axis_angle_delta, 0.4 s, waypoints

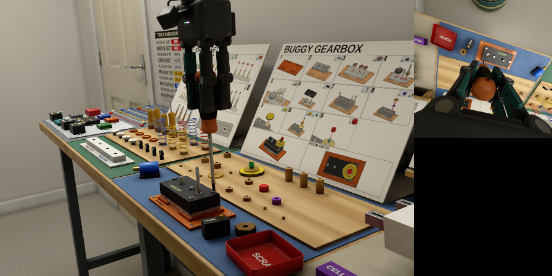R 714 -123 195, 0 0 -100, 33 94 0, 30. Camera 213 -556 291, 73 64 -24, 65 -76 -6

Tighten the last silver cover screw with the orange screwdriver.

position: 0.0 0.0 -0.1; rotation: 0.00 0.00 -1.00 38.6; gripper: 2.1
